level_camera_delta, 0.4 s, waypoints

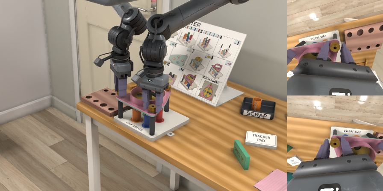R 42 656 1243, 0 100 0, -87 0 49, 38. L -76 655 1364, 0 100 1, -36 -1 93, 38. Base. Camera 770, 1 44 90, 100 -2 0

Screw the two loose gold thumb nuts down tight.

R501500501500490500500 L500500500500490500500 B500500500
